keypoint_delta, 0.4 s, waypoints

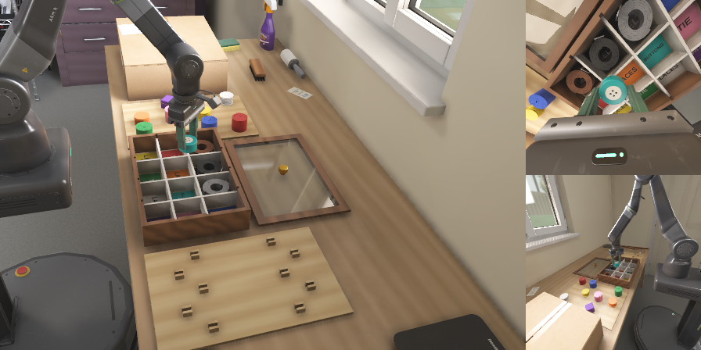R -149 723 1056, 0 100 1, -39 1 -92, 51. Base. Camera 853, 5 62 78, 100 -8 0

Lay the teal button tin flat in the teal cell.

R505516379498501494501500503 B500500500
